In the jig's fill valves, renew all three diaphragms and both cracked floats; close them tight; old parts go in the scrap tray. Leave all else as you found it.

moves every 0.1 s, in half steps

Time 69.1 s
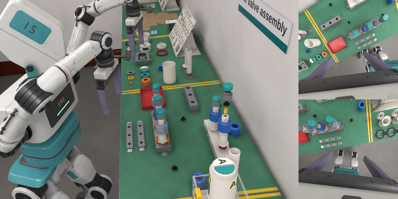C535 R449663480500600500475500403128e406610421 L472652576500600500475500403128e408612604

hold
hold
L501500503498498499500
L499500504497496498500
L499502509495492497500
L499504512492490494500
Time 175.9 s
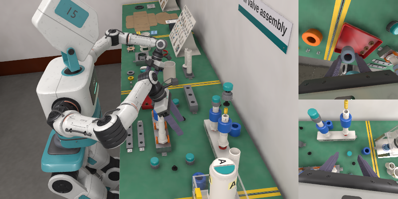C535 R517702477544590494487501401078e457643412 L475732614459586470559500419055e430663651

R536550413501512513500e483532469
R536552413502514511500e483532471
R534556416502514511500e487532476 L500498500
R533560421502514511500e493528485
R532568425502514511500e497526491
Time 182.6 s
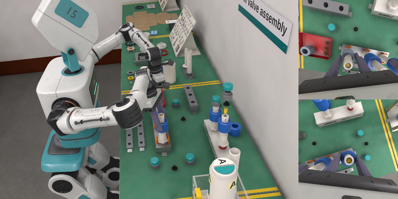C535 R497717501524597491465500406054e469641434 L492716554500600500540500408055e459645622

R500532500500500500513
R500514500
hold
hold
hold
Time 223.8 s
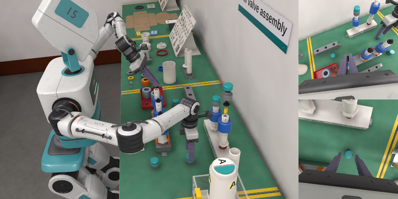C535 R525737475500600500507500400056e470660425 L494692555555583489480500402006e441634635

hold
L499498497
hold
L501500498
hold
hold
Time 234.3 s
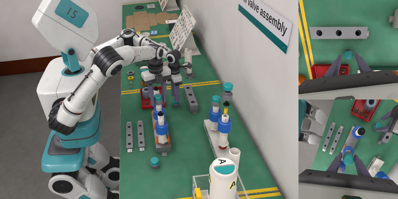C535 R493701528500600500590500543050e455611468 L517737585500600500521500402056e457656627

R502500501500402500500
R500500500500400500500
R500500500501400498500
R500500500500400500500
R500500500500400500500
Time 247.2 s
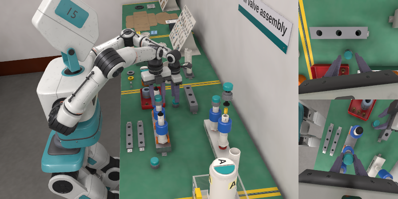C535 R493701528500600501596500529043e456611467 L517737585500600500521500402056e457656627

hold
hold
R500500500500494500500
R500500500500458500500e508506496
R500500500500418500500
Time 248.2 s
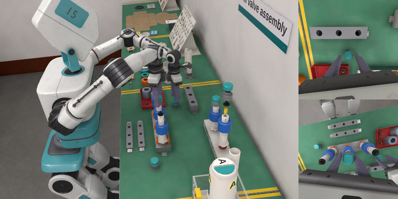C535 R493701528500600500516500599050e464619461 L517737585500600500521500402056e457656627

R500500500500400500500e515520489
R500500500500398500500
R500500500500398500500
R500500500500400500500
R500500500500400500500
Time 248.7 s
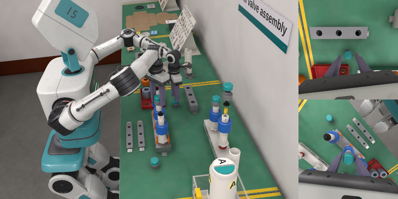C535 R493701528500600500428500569050e468626458 L517737585500600500521500402056e457656627

R500500500500400500500e512520494
R500500500500400500500
R500502500500398500500
R500502500500398500500
R500500500500400500500
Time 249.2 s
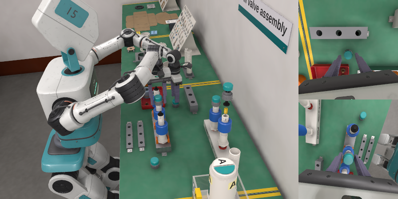C535 R493702528500600500402500479050e472633456 L517737585500600500521500402056e457656627

R500500500500400500500e507516500
R500500500500398500500
R500500500500398500500
R500500500500400500500
R500500500500400500500
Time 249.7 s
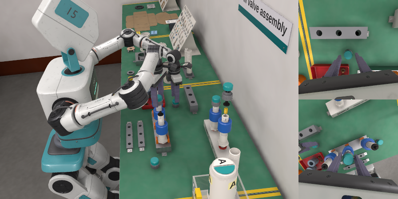C535 R493701528500600500454500411050e474639456 L517737585500600500521500402056e457656627

R500500500498400499500e504512501
R500500500498406499500
R500500500500442500500
R500500500500480500500
R500500500
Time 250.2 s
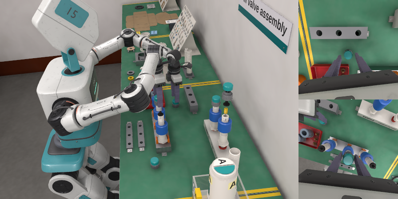C535 R493701528500600500527500404050e475641456 L517737585500600500521500402056e457656627

R499500502500500500478
R500500500
hold
hold
hold
hold
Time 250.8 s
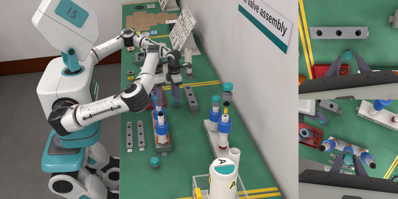C535 R493701528500600500527500404039e475641456 L517737585500600500521500402056e457656627

R500500500500544500500
R500500500500588500500
R500500500500600500500e492478502
R500500500500600500500
R500500500500600500500
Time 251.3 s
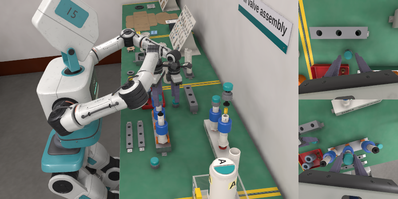C535 R493701528500600500457500410039e474638456 L517737585500600500521500402056e457656627

R500500500500600500500
R500500500500600500500
R500500500500600500500e489476502
R500500500500600500500
R500500500500600500500
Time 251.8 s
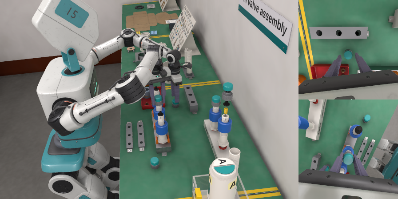C535 R493702528500600500401500484039e471632457 L517737585500600500521500402056e457656627

R500500500500602500500
R500500500500602500500e487474505
R500500500500600500500
R500500500500600500500
R500500500500600500500
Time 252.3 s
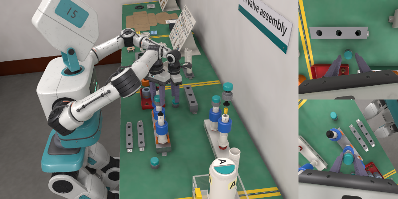C535 R493702528500600500431500573039e468626458 L517737585500600500521500402056e457656627

R500500500501600498500
R500500500501600498500e480470511
R500500500500600500500
R502500501500600500500
R502500501500600500500
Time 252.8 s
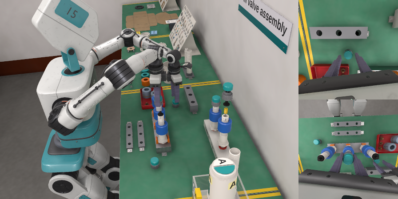C535 R493702528500600500521500598039e463619461 L517737585500600500521500402056e457656627

R500500500500602500500
R500500500500598500500
R500500500498580499500e477476518
R500500500498564499500
R500500500500560500500
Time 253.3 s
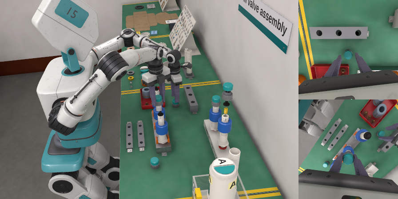C535 R493702528500600500585500553040e458613466 L517737585500600500521500402056e457656627

R500500500500556500500
R501500498500534500500
hold
hold
hold
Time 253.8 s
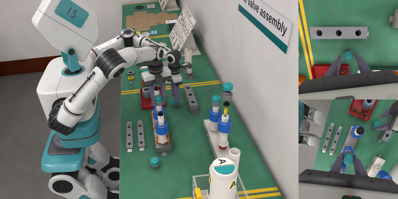C535 R493702528500600500595500532038e457612467 L517737585500600500521500402056e457656627

R500500500500506500514
hold
hold
hold
hold
hold
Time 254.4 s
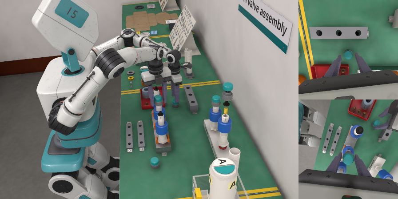C535 R493702528500600500596500529052e457612467 L517737585500600500521500402056e457656627

R500484500
R500454500
R498430499500494500500
R499418497500484500500
R499416484500476500500
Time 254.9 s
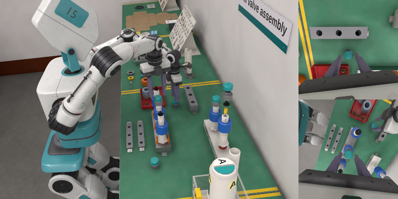C535 R493688528500600500594500535052e454609465 L517737585500600500521500402056e457656627

R495420465500468500500
R493438444500464500500
R489464424500464500500
R487494413499464502503e481498421
R487518413497464501500
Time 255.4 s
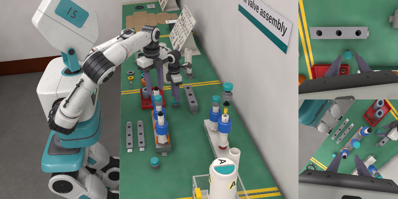C535 R491675511500600501577500563052e449606448 L517737585500600500521500402056e457656627

R487536418498464499500
R489548422500464500500
R490558427499464502500
R491566435499464502500
R492570441500464500500
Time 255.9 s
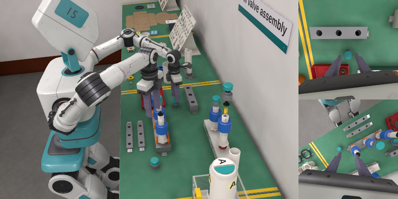C535 R488689490500600500550500586055e447614427 L517737585500600500521500402056e457656627

R492574445500464500500
R493578451497464501500
R494582459498464499500
R495584465500464500500e512556462
R496586468500464500500e514558466
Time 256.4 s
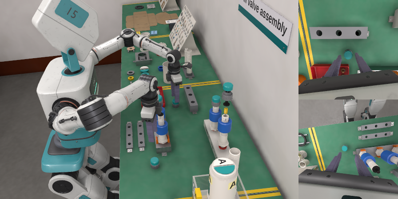C535 R485711477500600500517500599055e449628414 L517737585500600500521500402056e457656627

R497588476500464500500e517560473
R497590483500464500500e519562479
R498584489500466500500
R500570493498472499500
R499546497498482499500e513528499
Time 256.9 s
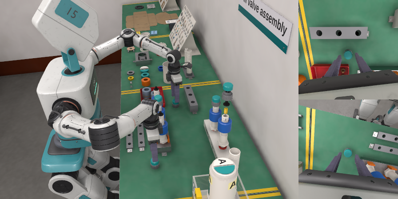C535 R485734473500600500484500599055e454642409 L517737585500600500521500402056e457656627

R500518500501492498500
R500502500
hold
hold
R500518500 L500518500
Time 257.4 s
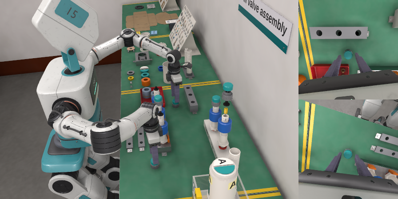C535 R485737473500600500480500598055e454644409 L517737585500600500521500402056e457656627

R498534499 L502534501
R499542502e512528501 L503542499
R499540502e512534501 L503540499
R498534499e509530501 L500534500
R498526499 L500526500
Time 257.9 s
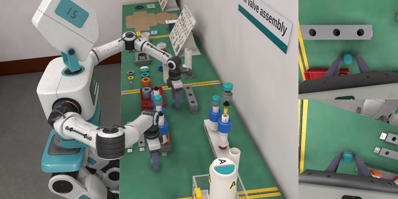C535 R484747473500600500481500598055e457651409 L518747585500600500521500402056e458661627

R500514500500500500500 L500514500
hold
hold
R500500500500500500479 L500500500500500500478
hold
hold
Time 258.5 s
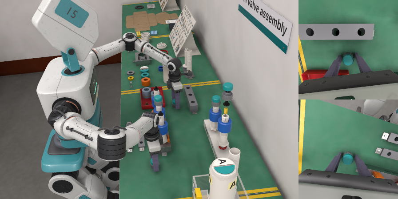C535 R484749473500600500481500598049e457652409 L518749585500600500521500402056e458662626

hold
hold
hold
R500498500500500500492
hold
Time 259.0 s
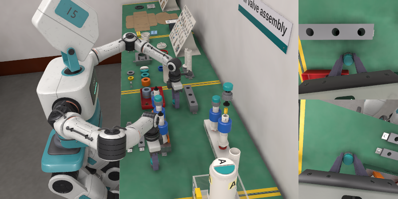C535 R484749473500600500481500598039e457652409 L518749585500600500521500402039e458662626

R500496500 L500496500
R500480500500498500500 L500478500500502500492
R499460502500494500500 L498456499500508500500
R501434503500484500500 L495430497500518500500e493462503
R502416504500474500500 L492410490500526500500
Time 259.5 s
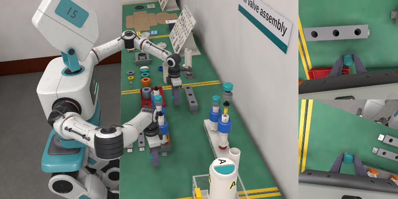C535 R485740473500600500475500597039e455649408 L517740584500600500514500401039e457657627

R502406508500470500500 L485400483500530500500
R504402512499468502500e490458508 L478400475501532503500
R508402520499468502500e497456518 L474402470501532503500
R511404527500468500500e501460520 L469406464500532500500
R512408532500468500500 L465410459500532500500
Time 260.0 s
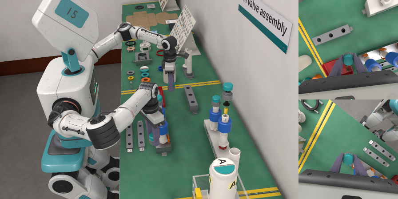C535 R486713478500600500447500585039e453638410 L511712577501600500484500401039e454645627

R513410538499468502500 L461414454499532502500
R519416547500468500500 L456422448499532502500e496460481
R522424559500468500500 L452428443502532501500e497458476
R525438569500468500500 L448436437502532501500e499464473
R528456575500470500500 L448454437499530502500
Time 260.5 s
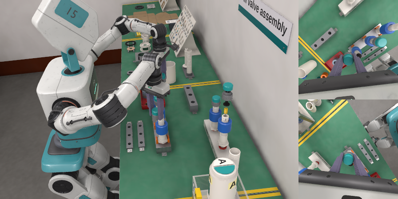C535 R492691492500600500423500564039e459629425 L498691562500600501454501411039e454634621

R523490562501474498500 L458488452499526502500
R515518542501480498500 L474518470499518502500
R508518520 L489520485499508502500
R504506505
L500500500498500499504
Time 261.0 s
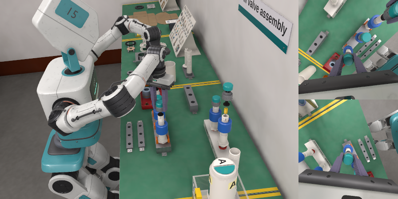C535 R495691502500600500414500552039e464629434 L492691554499600500442500419039e455634619

L500500500
hold
hold
hold
hold
R500500500500460500500 L500500500502462501500
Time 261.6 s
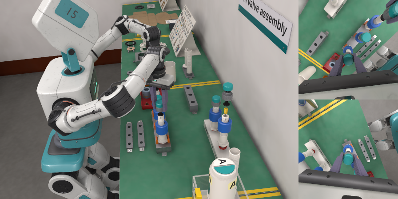C535 R495691502500600500412500548039e464629434 L492691555500600500445500416039e455634619

R500500500500422500500e506512499 L500500500502424501500e493482495
R500500500500412500500 L500498500500412500500
R500500500500412500500 L500498500498412499500
R500500500500412500500 L500500500500412500500e490480498
R501500498500412500500 L500500500500412500500
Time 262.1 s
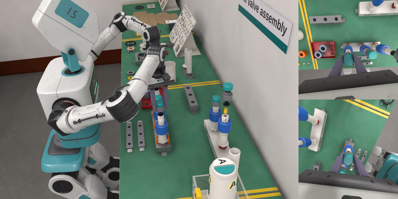C535 R495691502500600500406500466039e466634433 L492691555500600500526500404039e452629618

R500500500500412500500 L500498500500410500500
R500502500500418500500e506512502 L502502501500416500500e489482495
R500516500498448499500 L500516500500450500500
R500528500 L500528500500484500500
R500534500 L500534500
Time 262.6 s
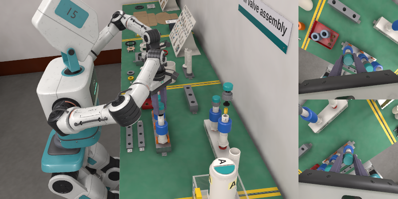C535 R495694502500600500433500426039e468638433 L492694555500600500568500427039e451627617

R500532500 L500532500
R500524500 L500524500
R500516500500506500500 L500518500498508499500
R500510500500544500500 L500510500498546499500
R500504500500586500500 L501504498500586500500e508514503
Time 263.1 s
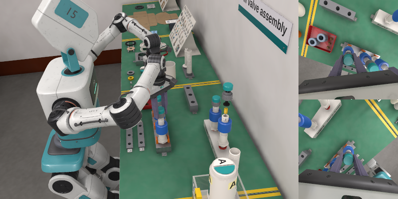C535 R495700502501600500417501444039e468640432 L492700555500600500549500413039e453630619

R500504500501604503500 L501504498500604500500
R500504500502608501500e492478502 L500504500500608500500
R499504502500608500500 L502504501500608500500
R500504500500608500500 L502504501500608500500
R502504501502608501500 L502504501500608500500e506516502
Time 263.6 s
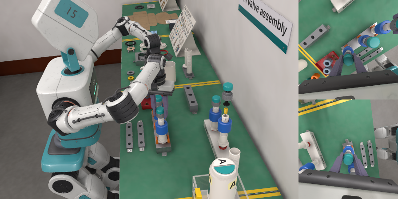C535 R495700502500600500409500541039e466634433 L492700554500600500451500413039e455636620

R502504501502608501500e489478505 L500504500500608500500
R500504500500608500500 L500504500500608500500
R499504502500608500500 L502504501500608500500
R500504500502608501500 L502504501500608500500
R502504501502608501500e487474505 L502504501500608500500e506516502
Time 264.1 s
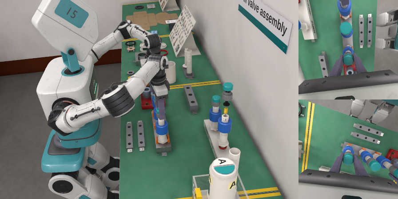C535 R495700502500600500488500599039e464629434 L492700554500600500400500496039e457641620

R502504501500608500500 L502504501500608500500
R501504503500608500500 L502504501500608500500
R502504501501608498500 L502504501498608499500e503514502
R502504501501608498500 L502504501498608499500
R502504501501608498500 L503504499501608498500
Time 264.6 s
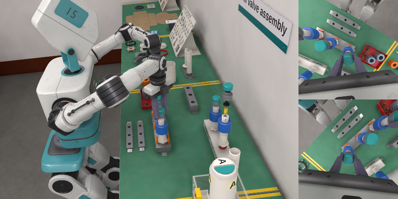C535 R495700502500600500579500562039e460622437 L492700555500600500445500583039e458645621

R502504501500608500500e481470516 L503504499501608498500e506516499
R503504499501608498500 L503504499498608499500
R503504499501600498511 L502504501498600499511
R503504499500562500500 L503504499500562500500e502506501
R503504499500522500500 L501504498500522500500
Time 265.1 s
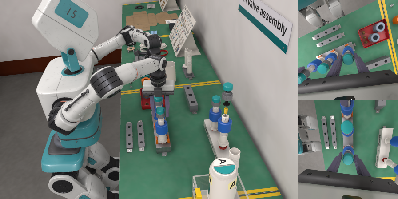C535 R495701502499600500599501488050e456615441 L492701554500600500520500598050e460649620

hold
R500500500499494497500 L500500500500494500500
R499498502501456498500 L500498500500458500500
R500500500500416500500 L500500500500418500500
R500500500500400500500 L500500500500400500500e493484503
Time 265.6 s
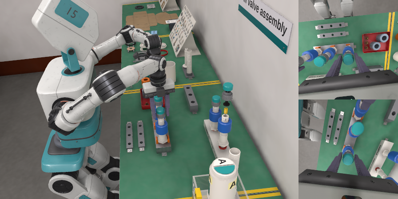C535 R495701502500600500595500530050e458617439 L492701554500600500478500598050e460648620

R500500500500398500500 L500500500500398500500
R500500500500398500500 L500498500500398500500
R500500500500398500500e511520491 L500500500500396500500e494484501
R500500500500398500500 L502500501500396500500
R500500500500398500500 L499500502500398500500
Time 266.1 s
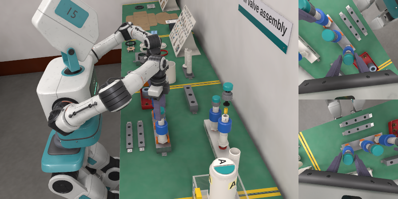C535 R495701502500600500527500596050e462624436 L492701554500600500406500535050e458644621

R500500500500398500500 L500500500500398500500e493482500
R500500500500398500500 L500500500500398500500
R500500500500398500500 L500500500500398500500
R500500500500398500500e509518494 L500500500500398500500e494482498
R500500500500398500500 L500500500500398500500
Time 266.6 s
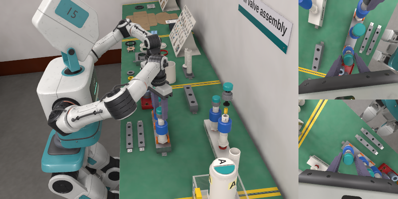C535 R495700502500600500435500576050e465631434 L492700554500600500419500441050e456639621

R500500500500398500500 L498498499500398500500e492480497
R500502500500398500500 L500500500499398502500
R500500500500398500500 L500500500500398500500e493480495
R500500500500398500500 L500500500500398500500
R500500500500398500500e506514499 L500500500500398500500e492478494
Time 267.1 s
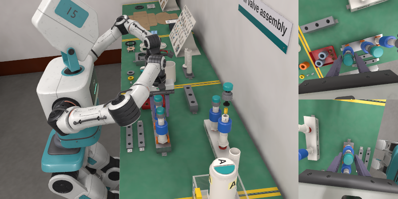C535 R495700502500600500401500488050e468637432 L492701554500600500504500400050e454634620

R500500500500398500500 L500500500500398500500
R500500500500398500500 L500498500500398500500
R500500500500398500500 L500500500500398500500e490478493
R500500500500398500500 L500500500498396499500
R500500500500398500500e504512501 L500500500500396500500
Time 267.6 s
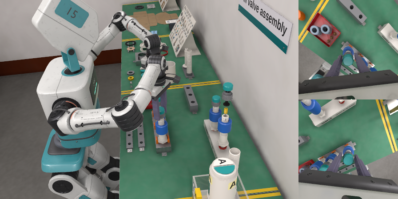C535 R495700502500600500456500410050e469642432 L492700555500600500586500449050e452628618

R500500500500398500500 L500500500499398502500e488476489
R500500500500398500500 L500500500500398500500
R500500500498404499500 L500498500500406500500
R500500500498440499500 L500500500500442500500
hold
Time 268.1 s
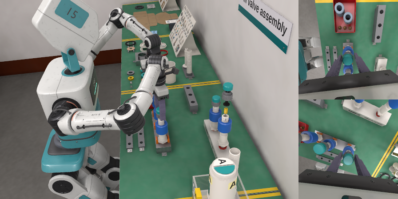C535 R495700502500600500529500404050e471646432 L492700555500600500598500522050e449623615

R500500500500498500500 L500500500500498500500
R500498500500500500484 L500500500500500500484
hold
R500500500 L500500500
hold
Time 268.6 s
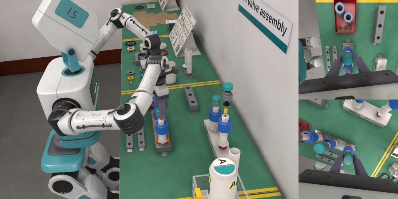C535 R495700502500600500530500405039e471645432 L492700555500600500598500522042e449623615

hold
hold
R500500500500500500493
L500500500500500500494
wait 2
R500502500500544500500 L500500500500544500500e504506505
R500502500500588500500 L500500500500588500500
R500502500500602500500e494482501 L500500500500602500500
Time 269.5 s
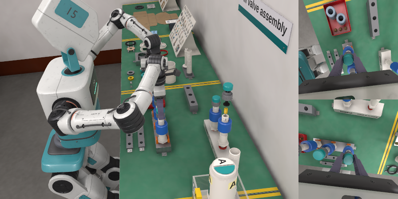C535 R495700502500600500497500400039e470644432 L492700554500600500599500489038e450625616

R500502500502602501500 L500500500500602500500
R500502500502602501500 L500500500500602500500e509520508
R500502500500602500500 L500500500500602500500
R500502500500604500500e492480502 L500500500500602500500
R502502501500604500500 L502500501500602500500e508520506
